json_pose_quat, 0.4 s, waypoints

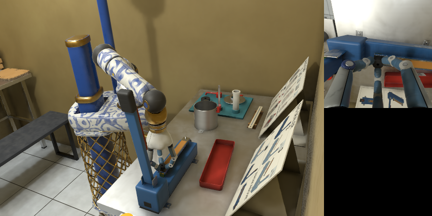R 299 -509 908, 0 0 -100, 67 74 0, 21, tips 0 -18 146, 16 9 146, -16 9 145. Base. Camera 476 -1286 1533, -17 88 -45, 98 15 -10
{"arm": {"position": [0.299, -0.509, 0.908], "rotation": [0.001, 0.359, 0.933, -0.001], "gripper": 0.021, "thumb": [0.000, -0.018, 0.146], "index": [0.016, 0.009, 0.146], "middle": [-0.016, 0.009, 0.145]}, "base": [0.000, 0.000, 0.000]}

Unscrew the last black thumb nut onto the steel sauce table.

{"arm": {"position": [0.299, -0.510, 0.910], "rotation": [0.001, -0.024, 1.000, 0.000], "gripper": 0.006, "thumb": [0.000, -0.007, 0.140], "index": [0.001, 0.001, 0.137], "middle": [-0.002, 0.002, 0.138]}}
